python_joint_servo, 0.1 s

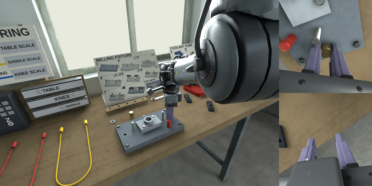R joints -36 -8 17 118 -27 -80 38, 202 -289 120, 0 1 -100, -48 -88 -1, 40. L joints -19 4 -25 94 16 -74 -111, 268 121 42, 0 0 -100, 86 -51 0, 21. Torso joints 682. Base. Camera -128 426 414, 82 -34 -46, -42 -91 -7
right.servo_j([-0.631, -0.132, 0.299, 2.058, -0.476, -1.398, 0.656])
right.gripper.move(0.040)
left.servo_j([-0.327, 0.067, -0.444, 1.632, 0.287, -1.296, -1.937])
left.gripper.move(0.021)
torso.move(0.682)
base.move(0.000, 0.000, 0.000)

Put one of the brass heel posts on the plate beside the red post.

left.gripper.move(0.032)
